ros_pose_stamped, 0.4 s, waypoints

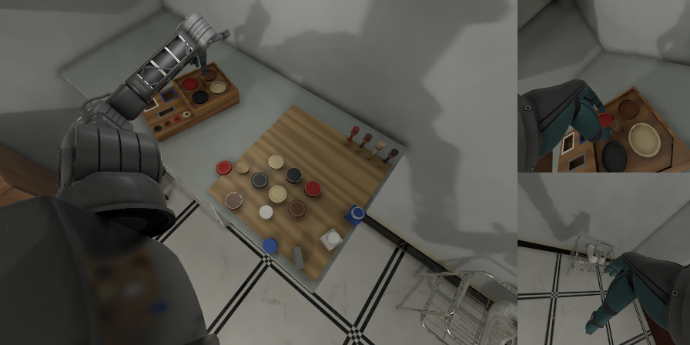R 367 -465 928, 0 0 -100, 100 0 0, 96, tips 15 -12 123, 21 106 124, 4 106 125, -13 107 122. L 197 803 911, -2 2 -100, 30 -95 -2, 20, tips 15 -23 124, 15 -72 125, 6 -43 74, -10 -40 66. Base. Head 72 64. Camera 179 59 1500, 14 42 -90, 95 -31 0
right_pose: {position: {x: 0.3675, y: -0.4653, z: 0.9285}, orientation: {x: -0.707, y: -0.707, z: 0.000, w: 0.000}}
right_gripper: {position: 0.0960}
right_thumb: {thumb_x: 0.0149, thumb_y: -0.0120, thumb_z: 0.1231}
right_index: {index_x: 0.0211, index_y: 0.1057, index_z: 0.1242}
right_middle: {middle_x: 0.0039, middle_y: 0.1063, middle_z: 0.1253}
right_ring: {ring_x: -0.0126, ring_y: 0.1067, ring_z: 0.1216}
left_pose: {position: {x: 0.1967, y: 0.8027, z: 0.9111}, orientation: {x: -0.988, y: -0.154, z: 0.007, w: 0.011}}
left_gripper: {position: 0.0198}
left_thumb: {thumb_x: 0.0149, thumb_y: -0.0226, thumb_z: 0.1240}
left_index: {index_x: 0.0154, index_y: -0.0715, index_z: 0.1251}
left_middle: {middle_x: 0.0063, middle_y: -0.0433, middle_z: 0.0743}
left_ring: {ring_x: -0.0098, ring_y: -0.0405, ring_z: 0.0655}
base: {forward: 0.0000, left: 0.0000, turn_left: 0.000}
head: {pan: 1.255, tilt: 1.117}

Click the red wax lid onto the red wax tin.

right_pose: {position: {x: 0.3675, y: -0.4652, z: 0.9285}, orientation: {x: -0.707, y: -0.707, z: 0.000, w: 0.000}}
left_pose: {position: {x: 0.1967, y: 0.8028, z: 0.9110}, orientation: {x: -0.988, y: -0.154, z: 0.007, w: 0.011}}
left_thumb: {thumb_x: 0.0147, thumb_y: -0.0227, thumb_z: 0.1240}
left_index: {index_x: 0.0152, index_y: -0.0718, index_z: 0.1251}
left_middle: {middle_x: 0.0063, middle_y: -0.0434, middle_z: 0.0745}
left_ring: {ring_x: -0.0098, ring_y: -0.0406, ring_z: 0.0649}
base: {forward: 0.0000, left: 0.0000, turn_left: 0.061}
head: {pan: 1.253, tilt: 1.117}
